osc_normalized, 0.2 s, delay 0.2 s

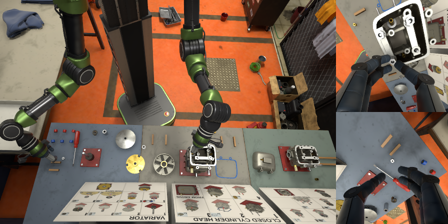R 324 -618 130, 0 0 -100, -94 -33 0, 25, tips 0 -22 145, 12 20 147, -12 20 147. L 630 -8 251, -1 1 -100, 53 -85 -1, 5, tips 0 13 146, 12 -11 147, -12 -6 146. Base. Camera 740 -253 1080, -34 23 -91, 48 88 4

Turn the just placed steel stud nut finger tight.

[0.000, 0.000, 0.000, 0.000, 0.000, 0.000, 0.58, 0.000, 0.000, 0.000, 0.000, 0.000, 0.000, 0.000, 0.000, 0.000, 0.001, 0.009, -0.002, -0.005, 0.004, -0.287, 1.00, 0.000, -0.009, -0.003, 0.000, 0.008, 0.001, 0.000, 0.000, 0.000, 0.000, 0.000, 0.000]
